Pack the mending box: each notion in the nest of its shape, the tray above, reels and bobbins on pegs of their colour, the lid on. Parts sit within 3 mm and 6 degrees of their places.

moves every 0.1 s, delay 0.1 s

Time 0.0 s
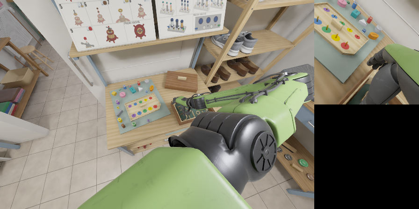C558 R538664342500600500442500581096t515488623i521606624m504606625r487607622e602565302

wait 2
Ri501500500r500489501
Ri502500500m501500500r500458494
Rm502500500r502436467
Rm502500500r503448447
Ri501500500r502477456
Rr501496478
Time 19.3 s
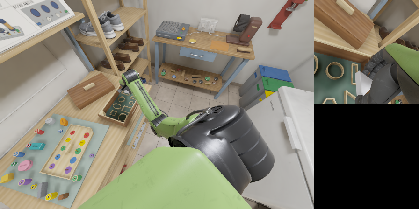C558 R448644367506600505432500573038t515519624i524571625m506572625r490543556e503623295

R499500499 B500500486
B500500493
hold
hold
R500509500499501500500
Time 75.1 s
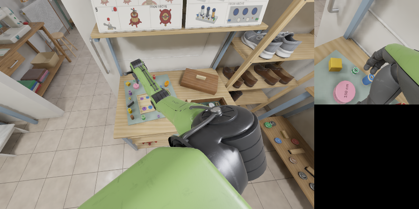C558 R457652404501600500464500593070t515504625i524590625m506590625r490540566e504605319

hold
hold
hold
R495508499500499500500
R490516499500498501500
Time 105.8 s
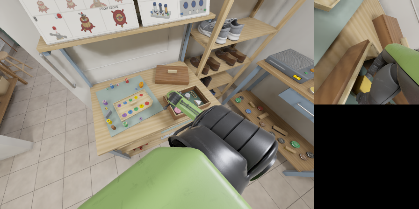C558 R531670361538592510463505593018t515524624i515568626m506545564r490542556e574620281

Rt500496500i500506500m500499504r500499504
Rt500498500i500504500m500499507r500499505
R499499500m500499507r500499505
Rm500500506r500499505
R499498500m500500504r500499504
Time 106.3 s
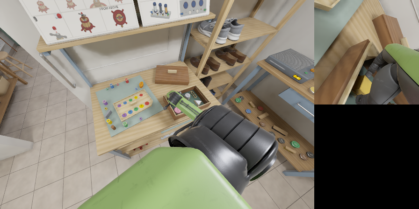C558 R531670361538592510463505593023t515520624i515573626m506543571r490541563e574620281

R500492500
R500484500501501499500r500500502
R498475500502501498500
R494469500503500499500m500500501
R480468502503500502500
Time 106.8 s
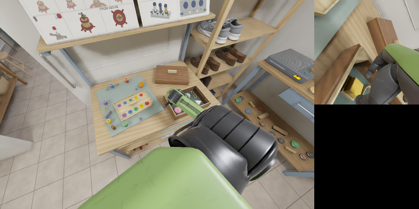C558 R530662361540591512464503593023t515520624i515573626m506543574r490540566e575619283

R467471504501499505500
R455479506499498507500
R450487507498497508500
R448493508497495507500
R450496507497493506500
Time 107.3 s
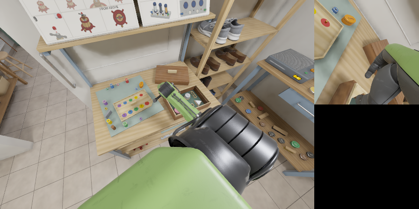C558 R510651364529595513461499592023t515520624i515573626m506543574r490540566e561625287

R452500506498492505500
R456502506498491504500
R461503505498492503500
R467503504499493503500
R480502502
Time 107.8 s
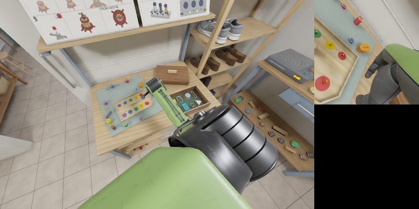C558 R487651368520597512448500585023t515520624i515573626m506543574r490540566e537629290

R493501500500498501500
hold
hold
hold
hold
R499500500 B500500503
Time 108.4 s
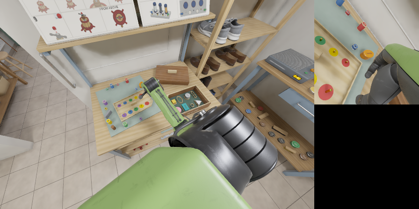C558 R484652368519597512446500584023t515520624i515573626m506543574r490540566e533630290

B500500513
B500500528
B500500543
R498500500 B500500555
B500500565
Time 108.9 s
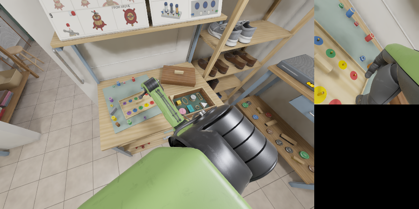C558 R483652368519597512446500584023t515520624i515573626m506543574r490540566e534630289

B500500572
B500500576
B500500576
B500500573
B500500567
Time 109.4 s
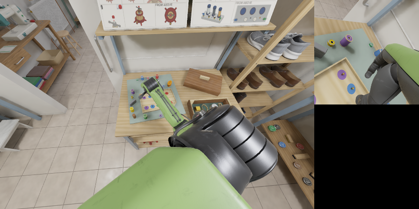C558 R483652368519597512446500584023t515520624i515573626m506543574r490540566e534630289

B500500558
B500500547
B500500533
B500500518
R501500500
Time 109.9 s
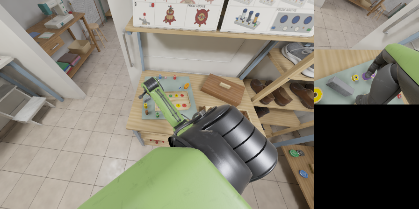C558 R483652368519597512446500584023t515520624i515573626m506543574r490540566e533630290

hold
hold
hold
hold
R495509498500498500500t500503500i500497500
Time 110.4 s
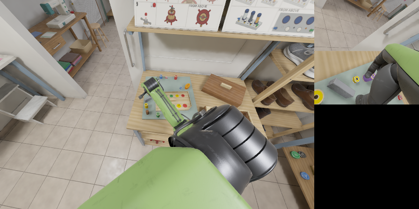C558 R484652368519597512446500584023t515520624i515573626m506543574r490540566e533630290

R492518496500496500500t500504499i500495499m500500499r500500499
R494525496t500503500i500497500m500501500r499500500
R497526498500498501500t500503500i500496500r500500499
R499524500t500500501i500501500m500500501r500500501
R500519500
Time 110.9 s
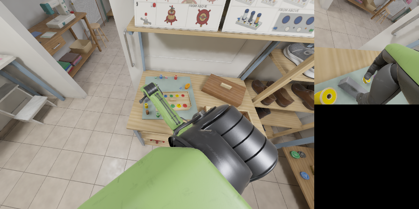C558 R481663367518598513442500581017t515524624i515569625m507544574r490540566e532631286

R500513500t500499500
R499509500500500500500
hold
R500501500500500500500
hold
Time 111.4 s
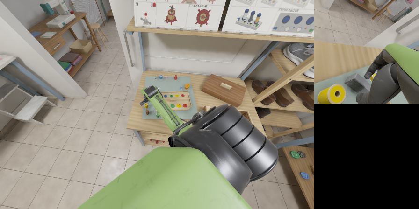C558 R481668367517598513442500581019t515523624i515571625m507543575r490540567e532631285

hold
Rt500505500i500496500
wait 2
Rt500504500i500496500
Rt500504500i500496500
hold
Rt500504500i500496500
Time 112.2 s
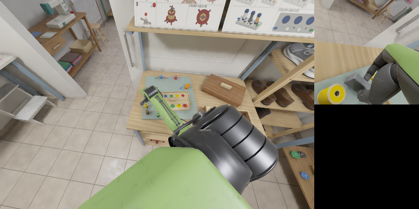C558 R481668367517598513442500581010t515530624i515565625m507543575r490540567e532631285

Rt500504500i500496500
Rt500504500i500496500
Rt500504500i501496500
Rt500501500i500499500
Rt500504498i501495498m500500499r500500499
Rt501509497i501491497m500500497r500500497
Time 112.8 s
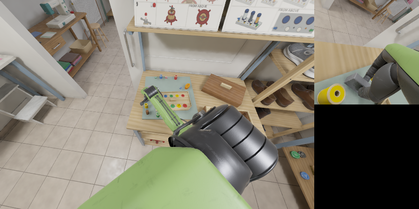C558 R481667367517598513442500581003t515534625i516561626m507543575r490540567e532631285

Rt501511496i502489496
Ri501491497m500500497r500500497
Ri502490497m500500497r500500497
Rm500500497r500500497
Rm500500497r500500497
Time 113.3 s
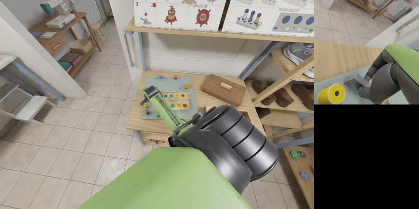C558 R481668367517598513442500581001t515535624i516560625m507544570r490540562e532631285

hold
R499496500m500500497r500501497
R499488499
R503480500500503501500m500500497r500501497
R509477502498508501500
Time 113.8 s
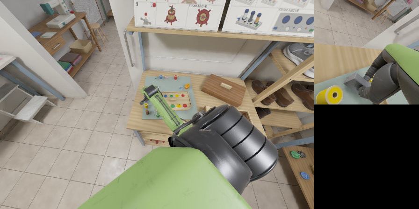C558 R481664367517598513442500581001t515535624i517560625m507544566r490541558e532631285

R518479505498512501500m500500497r500501498
R529482507499515501500
R540487508500518500500
R545491509500519500500m500501499r500501500
R545494510500519499500
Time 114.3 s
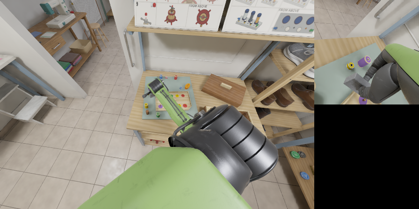C558 R495655370517598507464500593001t515536624i517560625m507544563r490542556e541629290

R543497509500519499500
R539498509500519499500
R537498508500519499500
R535499508500519499500
R534499507499519499500
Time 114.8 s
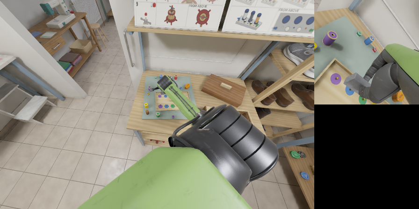C558 R516654374519598500498501600002t515536624i517560625m507545562r490543556e555623295

R532499507499519499500
R530499507500519499500t502509497
R529499506500518499500
R529499506500518499500
R528499506500519499500
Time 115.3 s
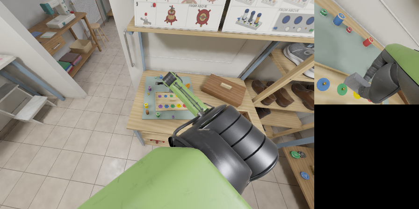C558 R532654377519598492532501595002t516535624i517559625m507545562r490543556e561618300

R528500506500519499500
R527500506500519498500
R527499505500518498500
R528499505500518498500
R529499506500519497500
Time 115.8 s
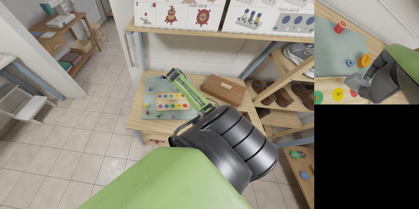C558 R546654380518597486562500579002t516535624i517559625m507545562r490543556e563614304

R529499506500519497500
R529499506500518497500
R529498506501517497500
R528498505501516497500
R525498505500515498500
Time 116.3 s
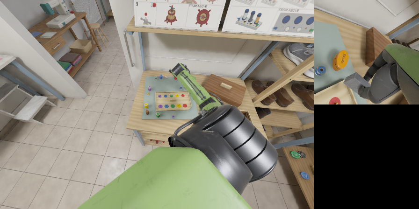C558 R562654383516597481585496552002t516535624i517559625m507545562r490543556e564609311

R523497504500513498500
R516498502501509498500
R508499500501504499500
hold
hold
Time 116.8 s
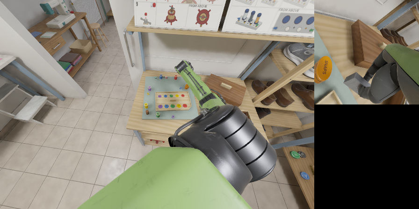C558 R569653384515597479592494540002t516535624i517559625m507545562r490543556e563607314

hold
R500497500
R500491500e500491500
R500485500e499484500
R500483500e499482500
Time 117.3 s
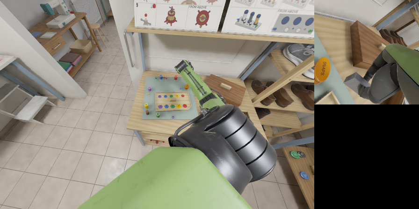C558 R569653384516597479592494540002t516535624i517559625m507545562r490543556e564606314

R499488499e500488500
hold
hold
hold
hold
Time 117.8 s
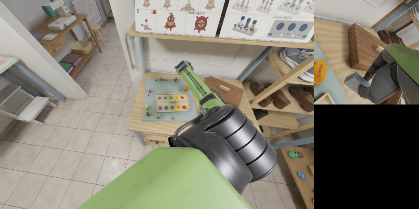C558 R569653384515597479592494540002t516535624i517559625m507545562r490543556e564607314

hold
B500500498
B500500490
B500500476
R501500499 B500500461
R502500499 B500500448
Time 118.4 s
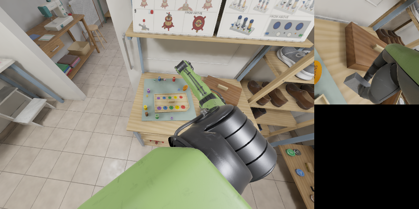C558 R569653384516596479591494540002t516535624i517559625m507545562r490543556e564607314

B500500438
R501500500 B500500431
B500500426
B500500423
R500499499500501500500 B500500423
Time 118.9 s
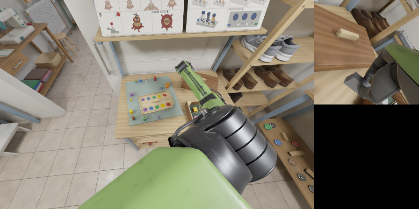C558 R569653384516596479592494540002t516535624i517559625m507545562r490543556e564606314

B500500427
R500499499500500500500 B500500434
B500500444
R499500500 B500500455
B500500469
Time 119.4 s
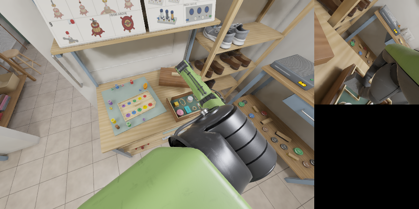C558 R569653384516596479592494539002t516535624i517559625m507545562r490543556e564606314

B500500483
R499499500
R498499500
hold
hold
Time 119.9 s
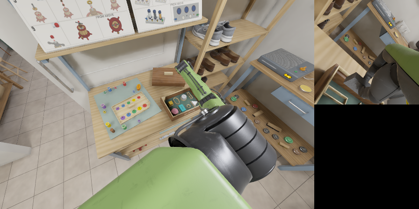C558 R569653384515597479592494539002t516535624i517559625m507545562r490543556e564606314

hold
R501508497502499500500
R502518496503498500500
R502526496503498501500t503509498
R502529498502499502500
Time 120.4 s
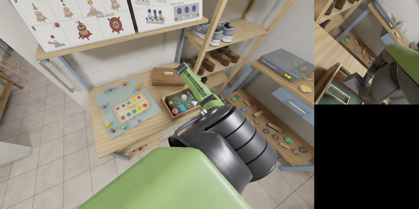C558 R569656383516597481591493541002t516535624i517559625m507545562r490543556e565608312

R501527499501499503500
R500523500
R500518500501500502500t500510497
R500514500501500502500
R500509500
